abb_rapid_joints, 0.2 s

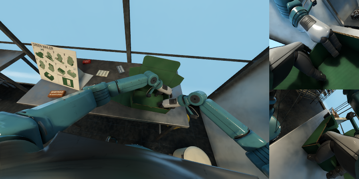R joints 32 39 -49 98 72 -59 -63, 416 -139 25, 21 1 -98, -6 100 0, 26, tips 15 26 125, 20 67 125, 4 65 124. L joints 58 -1 -71 59 69 -47 -45, 489 -122 54, 19 -7 -98, -2 100 -7, 61, tips 16 5 124, 15 -98 126, 6 -43 74. Torso joints 408. Base. Head 11 53. Camera 108 15 596, 59 11 -80, 19 -98 0
T_ROB_R: MoveAbsJ [31.9,39.4,-48.9,98.2,71.7,-59.2,-62.7], vmax, fine, tool0;
T_ROB_R: g_MoveTo 25.5;
T_ROB_R: Set_thumb [15.4,25.6,124.6];
T_ROB_R: Set_index [20.5,66.9,124.8];
T_ROB_R: Set_middle [4.0,65.4,124.4];
T_ROB_L: MoveAbsJ [57.5,-0.7,-71.3,59.0,69.3,-47.0,-45.1], vmax, fine, tool0;
T_ROB_L: g_MoveTo 60.8;
T_ROB_L: Set_thumb [15.6,5.3,124.5];
T_ROB_L: Set_index [14.9,-98.4,125.6];
T_ROB_L: Set_middle [6.3,-42.7,73.8];
Set_torso [407.7];
Set_base [0.0,0.0,0.0];
Set_head [10.9,53.1];

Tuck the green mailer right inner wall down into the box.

T_ROB_R: MoveAbsJ [32.5,39.4,-48.7,98.5,72.0,-59.8,-62.3], vmax, fine, tool0;
T_ROB_R: g_MoveTo 25.4;
T_ROB_R: Set_thumb [15.3,26.7,124.7];
T_ROB_R: Set_index [20.9,66.5,125.7];
T_ROB_R: Set_middle [4.0,66.5,125.6];
T_ROB_L: MoveAbsJ [57.3,-1.7,-71.9,56.1,69.4,-47.5,-46.1], vmax, fine, tool0;
T_ROB_L: g_MoveTo 61.0;
T_ROB_L: Set_thumb [16.0,5.5,124.3];
T_ROB_L: Set_index [14.7,-98.8,125.9];
T_ROB_L: Set_middle [6.0,-42.3,74.9];
